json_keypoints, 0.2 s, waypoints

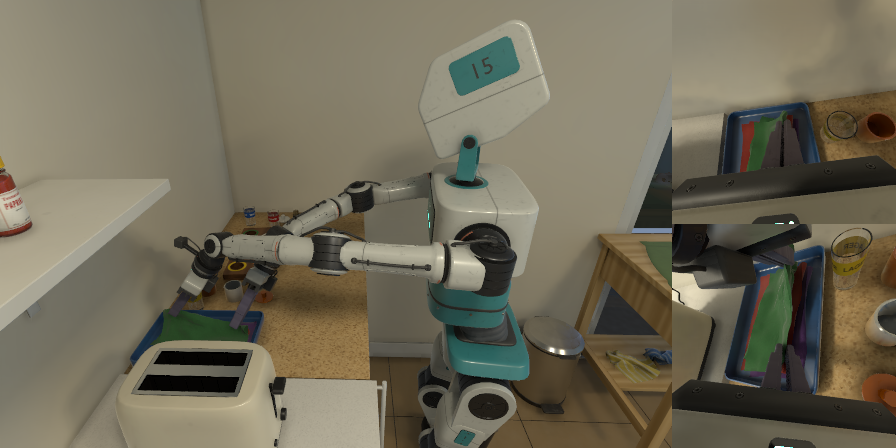R 647 166 35, 41 45 -79, 11 -89 -45, 8. L 806 188 78, 61 8 -79, 13 -99 0, 2. Base. Camera 222 891 729, 17 -88 -45, -98 -18 -3
{"right": {"points": [598.0, 111.9, 130.4, 645.9, 178.5, 41.7, 649.0, 153.7, 29.2]}, "left": {"points": [733.1, 178.6, 172.6, 807.8, 177.2, 78.0, 805.0, 199.0, 78.1]}, "base": [0.0, 0.0, 0.000]}

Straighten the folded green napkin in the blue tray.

{"right": {"points": [596.8, 113.7, 140.2, 645.0, 179.3, 51.0, 647.8, 156.5, 39.5]}, "left": {"points": [732.8, 178.4, 172.3, 807.7, 175.5, 77.8, 804.6, 200.3, 77.8]}, "base": [0.0, -0.1, 0.000]}
